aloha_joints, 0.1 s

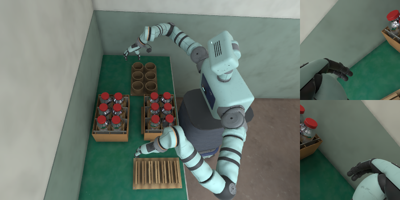R joints 60 83 -17 117 107 -111 88, 522 -328 292, 0 0 -100, 99 -14 0, 68, tips 13 -1 105, 20 79 106, 6 79 106. L joints 71 76 -27 114 105 -113 89, 548 280 293, 0 0 -100, -100 -6 0, 67, tips 13 0 105, 20 -79 106, 5 -79 106. Torso joints 155. Base. Camera 622 491 1086, -16 -52 -84, -98 20 6
[1.241, 1.322, -0.477, 1.991, 1.834, -1.973, 1.546, 0.83, 0.013, 0.000, 0.105, 0.020, -0.079, 0.106, 0.005, -0.079, 0.106, 1.046, 1.456, -0.301, 2.050, 1.867, -1.944, 1.538, 0.84, 0.013, -0.001, 0.105, 0.020, 0.079, 0.106, 0.006, 0.079, 0.106, 0.155, 0.000, 0.000, 0.000]

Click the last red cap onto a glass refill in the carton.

[1.243, 1.321, -0.479, 1.993, 1.833, -1.975, 1.549, 0.83, 0.013, 0.001, 0.105, 0.021, -0.079, 0.106, 0.005, -0.079, 0.106, 1.046, 1.456, -0.301, 2.049, 1.866, -1.944, 1.538, 0.83, 0.014, -0.001, 0.104, 0.020, 0.079, 0.106, 0.006, 0.079, 0.106, 0.155, 0.000, 0.000, 0.000]
